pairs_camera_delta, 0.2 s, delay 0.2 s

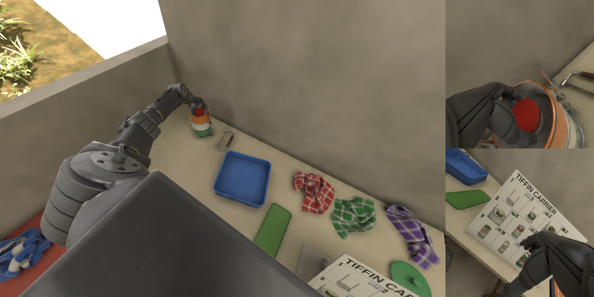R 333 559 286, 0 57 82, 57 -67 47, 81, tips 13 -10 103, 18 89 104, 3 90 105, -11 90 102, -24 88 86. L -135 -215 858, 0 57 82, -59 66 -46, 56, tips 12 -3 104, 20 -72 105, 6 -71 105, -9 -35 48, -18 -35 43. Base. Head 35 55. Camera 1543, 0 -57 -82

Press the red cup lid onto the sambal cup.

R: position x=+0 y=+0 z=+0 rotation rx=+0.1 ry=+0.0 rz=+0.0 | L: position x=+0 y=-3 z=-4 grip=-15 thumb thumb_x=+1 thumb_y=-11 thumb_z=+0 index index_x=-1 index_y=+5 index_z=+0 middle middle_x=+0 middle_y=+5 middle_z=-1 ring ring_x=+0 ring_y=-1 ring_z=-1 little little_x=+0 little_y=+0 little_z=+0 | base forward=+0 left=+0 turn_left=+0.0
